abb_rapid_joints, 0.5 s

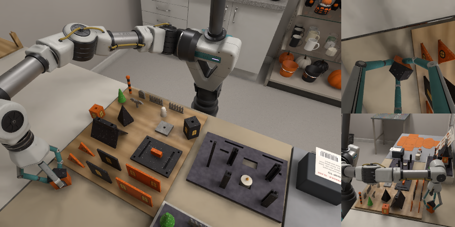R joints 125 28 -117 45 -66 91 54, 777 -243 42, 0 0 -100, -75 66 0, 26, tips 0 -18 198, 17 9 198, -18 10 199. Torso joints 166. Base. Camera 859 198 651, -60 -30 -74, -46 89 1
MoveAbsJ [124.7,27.7,-116.6,44.5,-66.0,90.9,54.1], vmax, fine, tool0;
g_MoveTo 26.3;
Set_thumb [0.0,-18.4,197.6];
Set_index [17.5,8.7,198.5];
Set_middle [-18.2,9.9,198.5];
Set_torso [165.9];
Set_base [0.0,0.0,0.0];

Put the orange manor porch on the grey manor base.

MoveAbsJ [129.3,25.4,-115.1,41.8,-65.3,97.3,50.7], vmax, fine, tool0;
g_MoveTo 11.6;
Set_thumb [0.0,-7.8,194.4];
Set_index [-0.5,0.7,192.5];
Set_middle [-0.4,0.8,192.7];
